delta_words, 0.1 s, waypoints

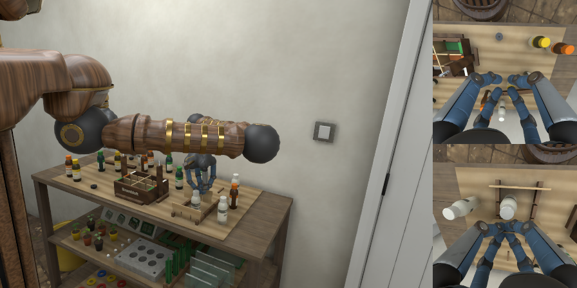R -33 546 1071, 11 99 -5, -34 9 93, 3, tips 0 -10 178, 11 0 177, -1 13 178, -12 2 178. L -535 449 1340, -1 100 0, -94 -1 -33, 25, tips 0 22 179, 22 0 179, 0 -22 179, -22 0 179. Base. Camera 1497, 1 30 95, 100 -5 0

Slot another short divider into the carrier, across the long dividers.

R left 5 up 64 away 3 ccw 10 tipleft 1 close 3t500520488i475501483m502473482r528496481 L right 0 open 1t500500499i500500500m500500500r499501500 B500500500
